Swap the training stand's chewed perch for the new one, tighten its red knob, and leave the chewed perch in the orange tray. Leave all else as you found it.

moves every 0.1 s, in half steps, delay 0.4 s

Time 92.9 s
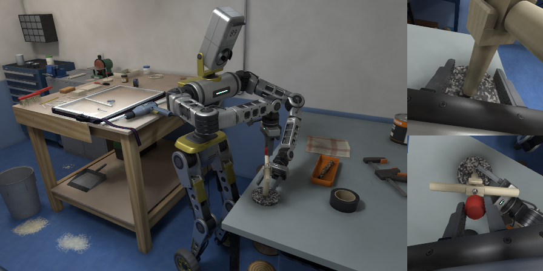C525 R565655530500600500486500599031e501602497 L563697527443533425420500561066e615630618

L500500500499500502460
L500500500500500500460
L500498500500500500473
hold
hold
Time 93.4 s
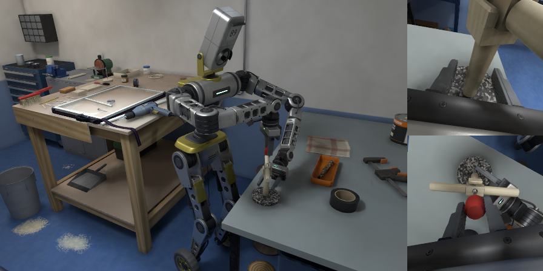C525 R565655530500600500486500599031e501602497 L563697527443532425420499560027e614630618

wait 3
R500506500
R500514500
R500524500
R501530498499500502500
R503532500
R502530501
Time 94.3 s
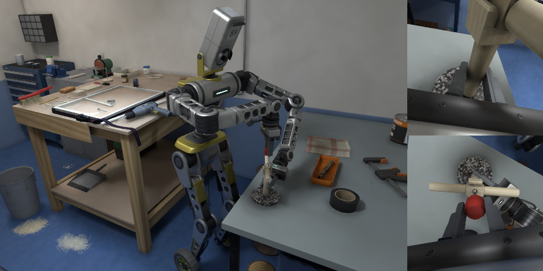C525 R565656530500600500486500599031e501603497 L563697527443532425420500561026e614630618

R500526500
R500520500
R500516500
R500514500
R500512500
